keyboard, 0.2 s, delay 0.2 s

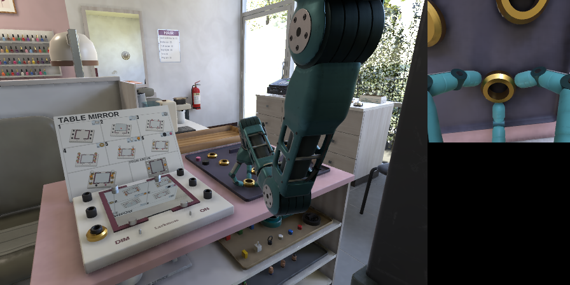R 121 421 807, 1 100 0, -14 0 -99, 50, tips 0 -35 139, 28 16 137, -28 16 137. Base. Camera 427, -1 30 95, 100 2 0

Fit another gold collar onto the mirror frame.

> x6 thumb 0 0 1 index 2 0 0
